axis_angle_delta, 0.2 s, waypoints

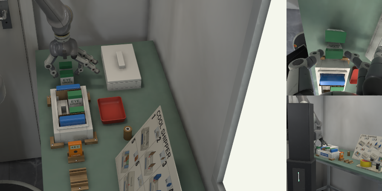R 492 59 85, 2 -1 -100, 86 -51 2, 66, tips 0 -46 176, 30 125 157, 0 43 178, -30 124 157. Base. Camera -331 -1225 1394, 51 51 -69, 74 -67 4

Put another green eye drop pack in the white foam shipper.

position: 0.0 0.0 0.0; gripper: 5.7; thumb: 0.0 0.5 0.0; index: 0.0 0.0 0.0; middle: 0.0 -0.5 0.0; ring: 0.0 0.0 0.0
base: 0.0 0.0 0.0
